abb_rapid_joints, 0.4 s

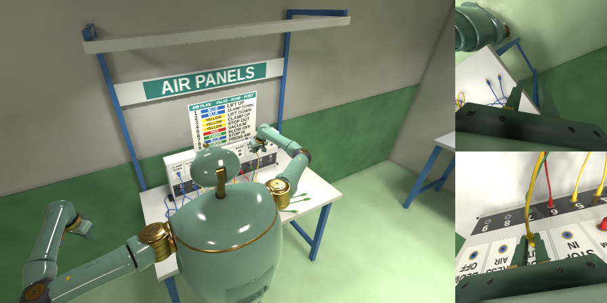R joints 91 64 -78 78 105 -85 39, 600 -466 246, 42 1 -91, 0 100 1, 13. L joints 83 106 -68 114 137 -105 3, 327 499 277, 15 -14 -98, 65 76 -1, 31. Torso joints 338. Base. Camera -472 201 1079, 76 -33 -55, -43 -90 -4
T_ROB_R: MoveAbsJ [90.8,63.8,-77.8,78.1,105.2,-84.8,39.2], vmax, fine, tool0;
T_ROB_R: g_MoveTo 13.5;
T_ROB_L: MoveAbsJ [83.3,105.5,-67.6,114.3,137.0,-105.4,3.2], vmax, fine, tool0;
T_ROB_L: g_MoveTo 31.3;
Set_torso [338.1];
Set_base [0.0,0.0,0.0];

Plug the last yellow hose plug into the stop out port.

T_ROB_R: MoveAbsJ [89.1,63.4,-77.6,77.3,103.7,-82.0,37.3], vmax, fine, tool0;
T_ROB_R: g_MoveTo 0.4;
Set_base [0.1,0.0,0.0];
